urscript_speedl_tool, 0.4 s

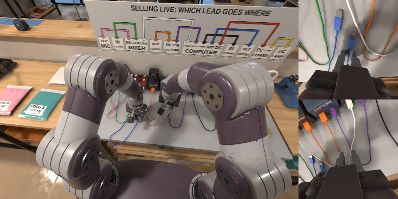R 104 577 411, 9 96 25, 94 0 -34, 25. L -62 638 368, 0 100 0, 92 0 -39, 24. Base. Camera 652, 0 79 62, 100 0 0

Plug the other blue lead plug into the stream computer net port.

speedl(in_tool([-0.010, -0.011, 0.002, 0.00, 0.00, 0.00]), a=5) # right
rq_move(187) # right
speedl(in_tool([0.024, -0.036, -0.114, 0.00, 0.07, 0.04]), a=5) # left
rq_move(191) # left
set_base([0.000, 0.000, 0.000])
